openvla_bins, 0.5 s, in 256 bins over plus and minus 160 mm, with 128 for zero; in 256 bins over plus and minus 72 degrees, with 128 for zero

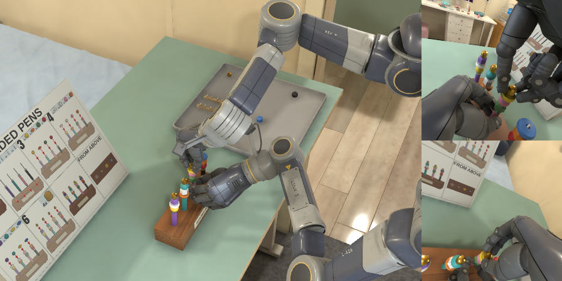R -43 55 1312, 0 72 70, -59 -56 58, 11, tips 15 33 125, 24 58 126, 6 60 125, -10 41 61, -21 40 55. L -38 107 1359, -69 10 72, 54 -59 60, 6, tips 15 -37 124, 21 -58 125, 4 -58 126, -12 -53 122, -27 -54 109. Base. Camera 1111, 0 -72 -70

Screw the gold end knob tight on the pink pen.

129 127 129 128 56 58 45 128 127 127 128 130 128 128 129 128 128 128 131 127 128 131 128 127 128 128 128 128 0 128 128 128 128 128 128 128 128 128 128 128 128 128 128 128 128 128 128
